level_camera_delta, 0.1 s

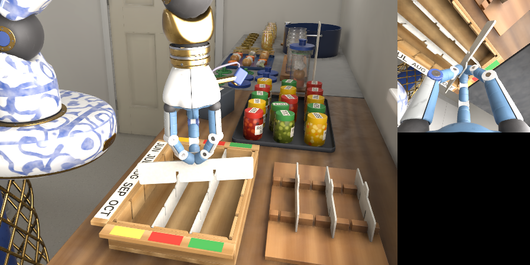R -7 282 573, 4 100 0, 2 0 -100, 0, tips 0 -10 147, 6 4 146, -6 3 146. Base. Camera 427, 0 39 92, 100 0 0

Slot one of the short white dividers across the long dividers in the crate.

R486508493501514500500t500514492i488489490m511488491 B500500500
